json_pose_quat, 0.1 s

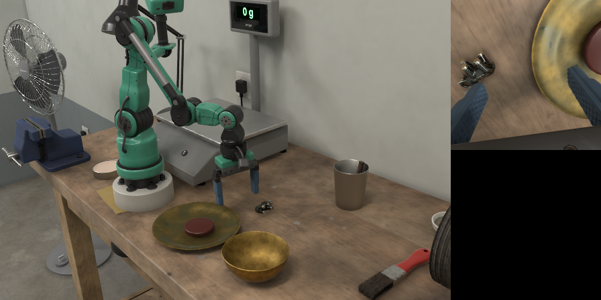R 239 -87 61, 2 4 -100, -84 -54 -4, 76. Camera 346 -1017 571, -12 91 -40, 99 11 -5
{"arm": {"position": [0.239, -0.087, 0.061], "rotation": [0.022, -0.878, 0.478, -0.002], "gripper": 0.076}}

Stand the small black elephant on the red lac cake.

{"arm": {"position": [0.274, -0.062, 0.064], "rotation": [-0.017, -0.932, 0.353, -0.079]}}
